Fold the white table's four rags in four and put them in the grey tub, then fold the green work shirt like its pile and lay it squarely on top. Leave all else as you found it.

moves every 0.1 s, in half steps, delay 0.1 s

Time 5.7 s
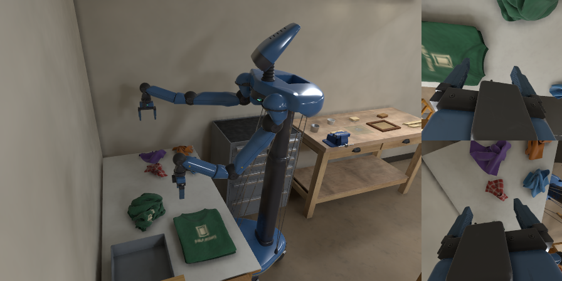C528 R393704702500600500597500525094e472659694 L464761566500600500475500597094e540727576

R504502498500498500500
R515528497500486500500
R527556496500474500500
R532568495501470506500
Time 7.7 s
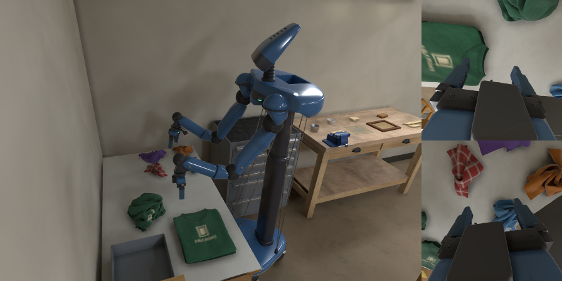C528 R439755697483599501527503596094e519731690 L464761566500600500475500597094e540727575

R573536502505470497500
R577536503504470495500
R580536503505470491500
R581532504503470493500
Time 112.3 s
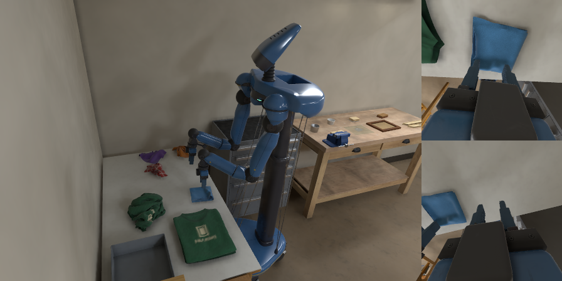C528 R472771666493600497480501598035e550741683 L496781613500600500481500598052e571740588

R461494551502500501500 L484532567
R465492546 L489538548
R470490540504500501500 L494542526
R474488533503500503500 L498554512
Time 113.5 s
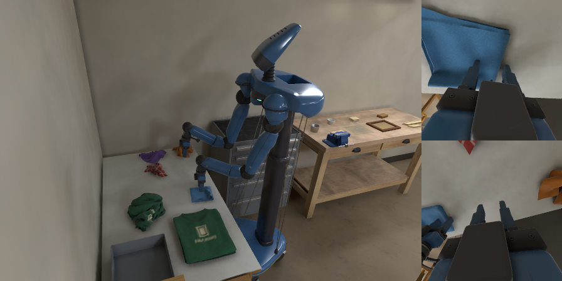C528 R460767682488599500481498598035e540740685 L493801627500600500481500598052e565738593

L500504500
hold
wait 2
L501504496500500500497
L502504491
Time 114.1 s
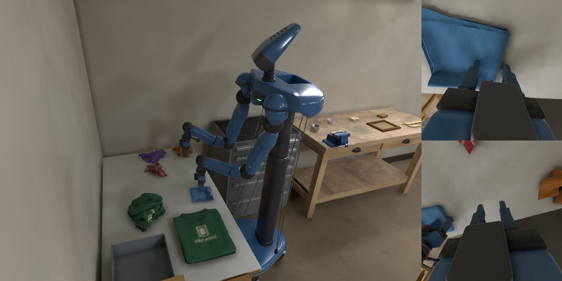C528 R460767682488599500481498598035e540740685 L493801627500600500481500598052e565738593

L503504487
L505504484
L505504484502500501497
L505504484502500501497
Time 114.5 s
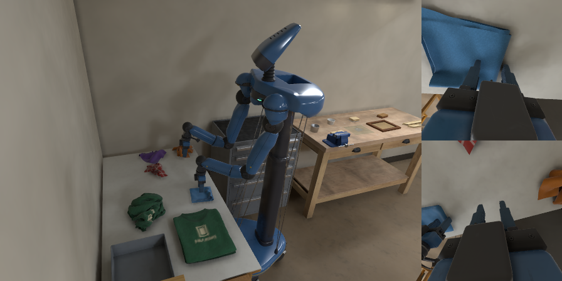C528 R460767682488599499481498598035e540740685 L493801625500600499481500598049e566739592

L503504487501500498497
L502504491501500498497
L501504496500500500497
L501504498500500500497
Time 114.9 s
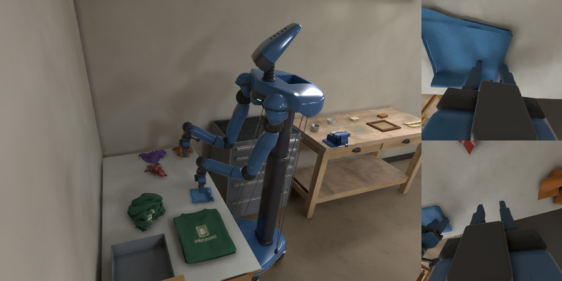C528 R460767682488599500481498598035e540740685 L494801623500600500481500598042e567739591

L501504498500500500497
L500506500500500500497
L502506501500500500497
L502506501501500498497
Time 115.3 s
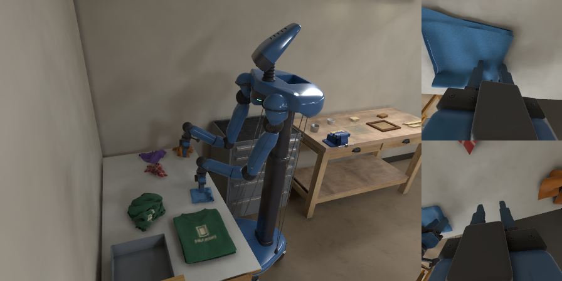C528 R460767682488599500481498598035e540740685 L494801623499600500480500598037e567739591

L501506498501500498497
L501506498502500501497
L502506501502502501497
L502506501
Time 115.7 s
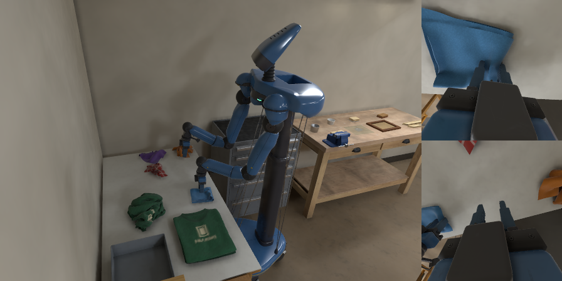C528 R460767682488599500481498598035e540740685 L494801623499600500480500598032e567739591

L501506498501500498497
hold
L502506501500500500497
hold
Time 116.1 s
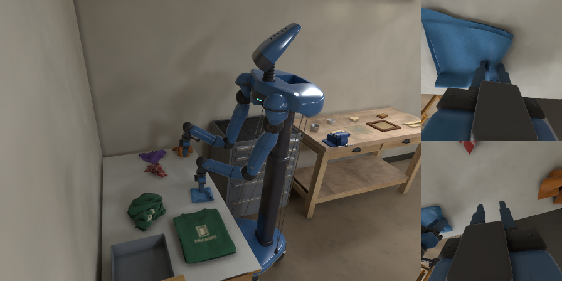C528 R460767682488599500481498598035e540740685 L494801623500600500481500598028e567739591

L501506498500500500497
L501506498501500498490
L501506498501500498490
L502506501500500500492
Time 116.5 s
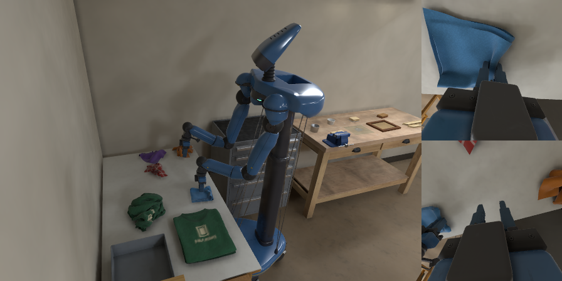C528 R460767682488599500481498598035e540740685 L494801623500600500481500598016e567739591

L502506501500500500493
L501506498501500498494
L503506497501500498495
L501506498500500500495
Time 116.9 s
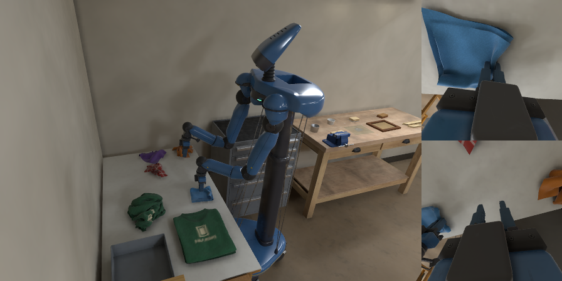C528 R460767682488599500481498598035e540740685 L494801623500600500481500598010e567739591

L501506498
hold
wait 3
L503482493
L506462487
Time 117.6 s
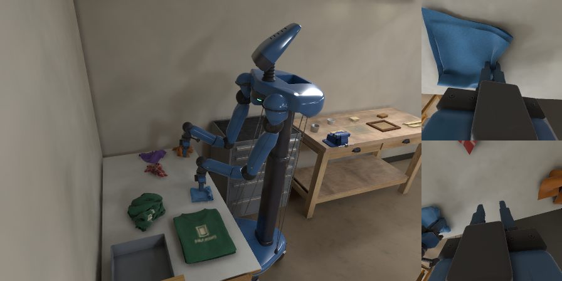C528 R460767682488599500481498598035e540740685 L494801623500600500481500598010e567739591

L505452484
R500498500 L505450484
L504448485
L504452488501500498500
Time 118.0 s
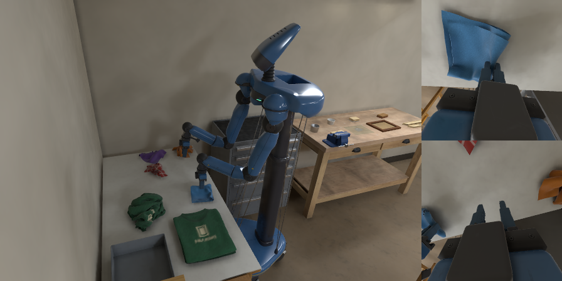C528 R459767682488599500481498598035e540740685 L495791620500600500481500598010e569740590

L503472493
hold
L500500500
hold
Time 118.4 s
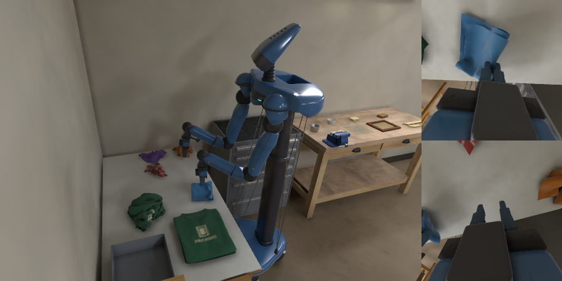C528 R459767682488599500481498598035e540740685 L495785618500600501481500598010e569740590

hold
L498492499
L491460495501500506500
L483428489502500510500
L478420482503500513500
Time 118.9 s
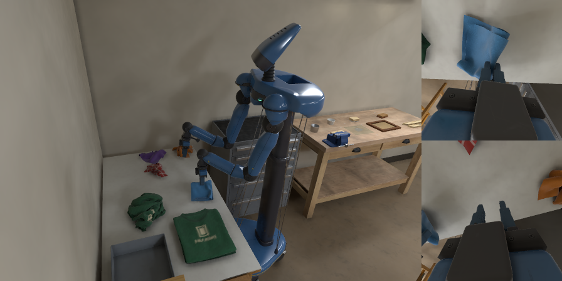C528 R459767682488599500481498598035e540740685 L494781618499600501481499598010e568740590

L475428477503500513500
L470442470503500515500
L466452462503500515500
L462458451500500513500
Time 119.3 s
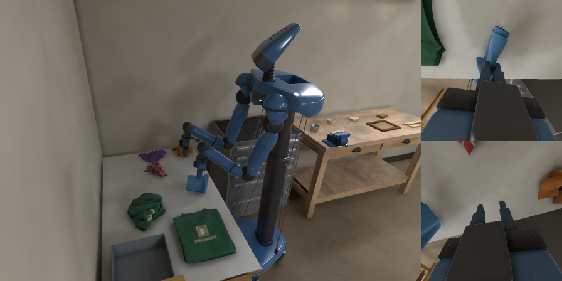C528 R459767682488599500481498598035e540740685 L489765613488599503481494598010e566739589

L460460442498500512500
L456464434498500512500
L455468428497500510500
L455470422495498506500
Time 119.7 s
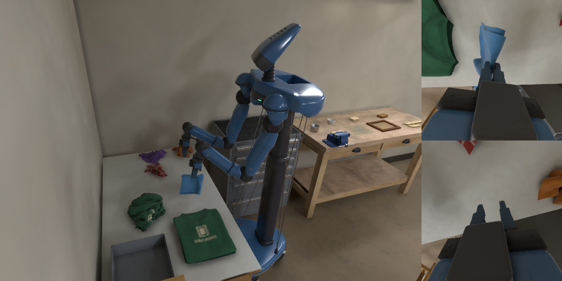C528 R459767682488599500481498598035e540740685 L480757600479598504482492598010e561738586

L457474419495498503500
L459478418494500501500
L460482419494500501500
L463484421494498501500
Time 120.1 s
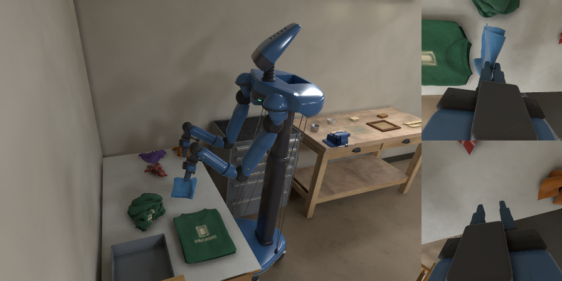C528 R459767682488599500481498598035e540740685 L470751583476597500482495598010e553735582

L465486425496496499500
L468488425498496496500
L471488425498496493500
L471490425498494490500
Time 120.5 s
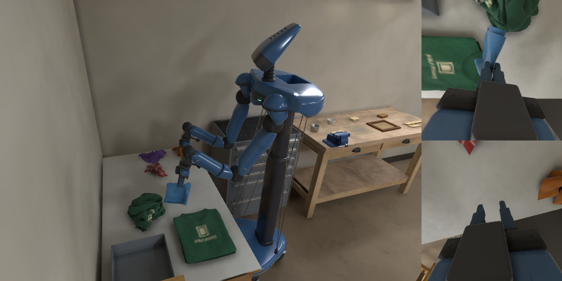C528 R459767682488599500481498598035e540740685 L462748565478598497480498598010e544730576

L471490425500494490500
L472490423500494490500
L473490422500494490500
L475492423502496488500
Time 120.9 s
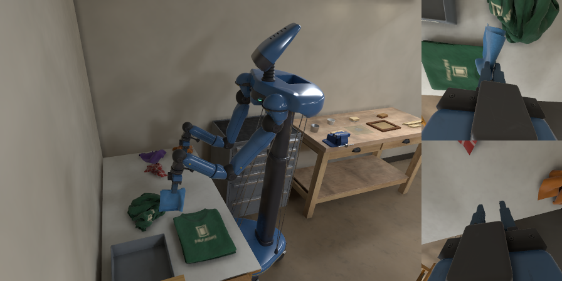C528 R459767682488599500481498598035e540740685 L456746548486599497475500597010e534723568

L475492423503496487500
L476494421503494487500
L477494420503494487500
L476496419503496493500
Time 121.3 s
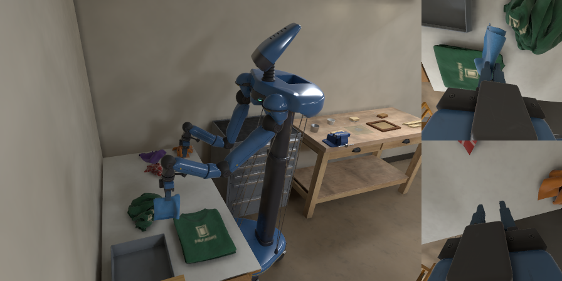C528 R459767682488599500481498598035e540740685 L450745531496600499472500596010e524710558

L478496423501496498500
L488496454499496502500
L496498486
hold
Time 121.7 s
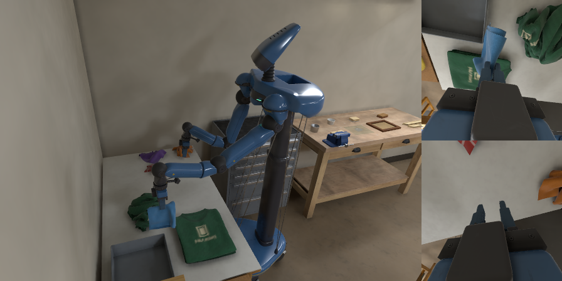C528 R459767682488599500481498598035e540740685 L446744516500600500469500595010e518697549

hold
hold
hold
hold
